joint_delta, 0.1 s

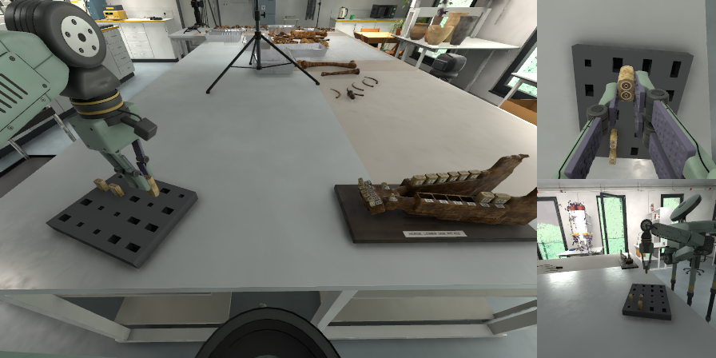R joints -97 112 63 104 62 109 90, 551 264 168, 1 1 -100, -96 30 0, 15. Torso joints 617. Base. Head -1 43. Camera 239 -1 451, 73 -1 -68, -1 -100 0

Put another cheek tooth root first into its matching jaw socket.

R537504467545461507394494
